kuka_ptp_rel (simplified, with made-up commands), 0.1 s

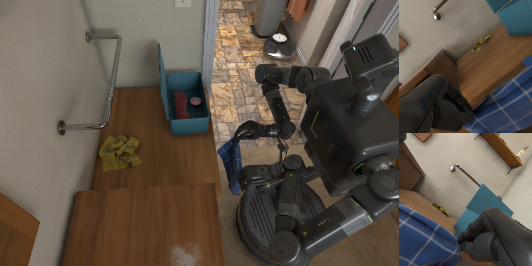R joints 19 58 -95 136 -77 -102 104, 293 -231 42, 74 -16 -66, 64 -13 75, 0, tips 9 47 123, 21 51 126, 4 52 127, -12 47 122, -28 49 109. L joints 66 16 -109 133 -9 -107 98, 340 -22 48, 37 -7 -93, -91 20 -38, 0, tips 14 -39 125, 17 -53 126, 2 -48 126, -13 -47 121, -28 -49 109. Torso joints 197. Base. Camera 650 415 1021, -15 -58 -80, -98 21 3

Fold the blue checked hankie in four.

R: PTP_REL {A1 -0.83, A2 -0.22, A3 0.57, A4 -0.39, A5 -0.69, A6 0.10, A7 -0.02}
L: PTP_REL {A1 -0.05, A2 -0.04, A3 -0.04, A4 0.03, A5 -0.07, A6 -0.09, A7 0.00}
L: GRIP(0.1)
